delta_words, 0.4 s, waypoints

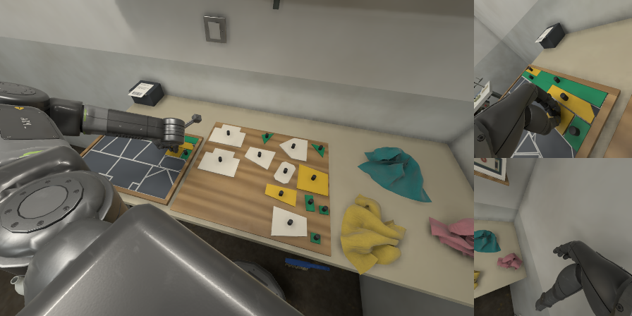R 583 -22 -29, 0 100 0, 89 0 45, 96, tips 15 -12 123, 21 106 124, 4 106 125, -13 107 122, -28 104 102. L -260 570 490, -2 100 7, 72 6 -69, 4, tips 15 -35 124, 24 -55 126, 6 -54 125, -10 -43 56, -22 -42 51. Base. Head 33 52. Camera 601, 0 79 61, 100 0 0

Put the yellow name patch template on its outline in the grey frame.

R right 0 L right 2 down 2 close 4t502487496i497510496m500506497r500500500l501500500 B500500500
